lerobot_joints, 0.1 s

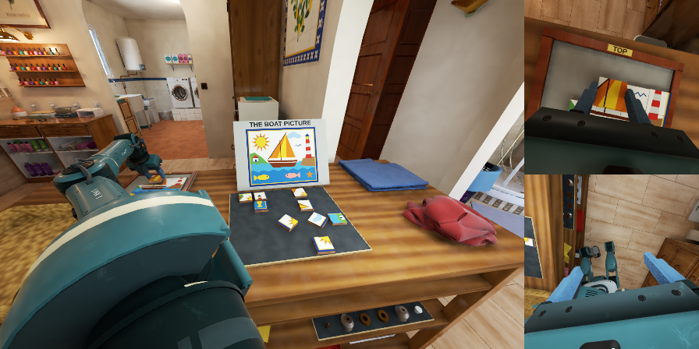R joints 161 37 -125 90 -38 106 -136, 357 -214 398, 0 0 -100, 0 -100 0, 110. L joints 101 113 -96 38 -89 64 -16, 48 897 50, 22 39 -90, 88 -48 1, 49. Torso joints 351. Base. Head 57 30. Camera 79 76 444, 47 73 -50, 84 -55 0
{"right_j1.pos": 161.3, "right_j2.pos": 36.8, "right_j3.pos": -124.6, "right_j4.pos": 90.3, "right_j5.pos": -37.6, "right_j6.pos": 106.3, "right_j7.pos": -136.4, "right_grip.pos": 100, "left_j1.pos": 101.3, "left_j2.pos": 113.4, "left_j3.pos": -96.0, "left_j4.pos": 37.6, "left_j5.pos": -89.0, "left_j6.pos": 63.8, "left_j7.pos": -15.7, "left_grip.pos": 45, "t1.pos": 350.8, "forward.pos": 0.0, "left.pos": 0.0, "turn_left.pos": 0.0, "pan.pos": 57.0, "tilt.pos": 30.0}

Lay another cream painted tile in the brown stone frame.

{"right_j1.pos": 161.3, "right_j2.pos": 36.8, "right_j3.pos": -124.6, "right_j4.pos": 90.3, "right_j5.pos": -37.6, "right_j6.pos": 106.3, "right_j7.pos": -136.4, "right_grip.pos": 100, "left_j1.pos": 101.7, "left_j2.pos": 113.5, "left_j3.pos": -96.7, "left_j4.pos": 37.9, "left_j5.pos": -88.9, "left_j6.pos": 63.4, "left_j7.pos": -15.5, "left_grip.pos": 39, "t1.pos": 350.8, "forward.pos": -0.1, "left.pos": 0.0, "turn_left.pos": 0.0, "pan.pos": 56.9, "tilt.pos": 30.0}
